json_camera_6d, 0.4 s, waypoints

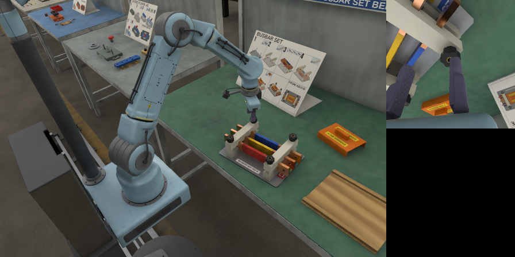R 230 -72 1122, 12 77 63, -10 -62 78, 48. Camera 824, -12 -77 -63
{"arm": {"position": [0.230, -0.072, 1.122], "rotation": [-0.987, 0.160, -0.005, -0.105, -0.619, 0.778], "gripper": 0.048}}

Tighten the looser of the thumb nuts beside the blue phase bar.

{"arm": {"position": [0.240, -0.074, 1.136], "rotation": [-0.891, 0.367, -0.268, -0.437, -0.531, 0.726], "gripper": 0.048}}
